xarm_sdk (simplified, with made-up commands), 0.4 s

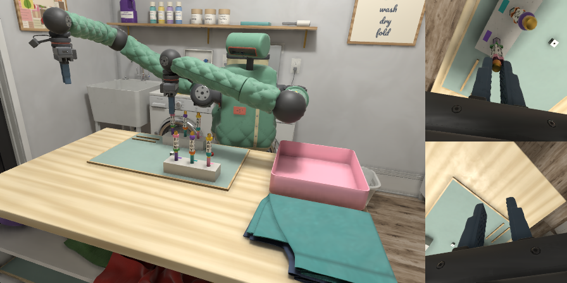R 519 -738 1150, 0 0 -100, -77 -64 0, 28. L 416 -356 1021, 0 0 -100, 100 3 0, 12. Camera 1542 -135 1322, -93 -3 -36, -5 100 3
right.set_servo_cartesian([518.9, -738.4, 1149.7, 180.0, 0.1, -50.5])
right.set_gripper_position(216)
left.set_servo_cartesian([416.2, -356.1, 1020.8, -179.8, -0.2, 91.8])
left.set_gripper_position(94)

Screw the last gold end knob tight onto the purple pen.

right.set_servo_cartesian([518.9, -738.3, 1149.8, 180.0, 0.1, -50.5])
left.set_servo_cartesian([416.1, -356.7, 1021.3, -179.8, -0.2, 91.8])
left.set_gripper_position(210)
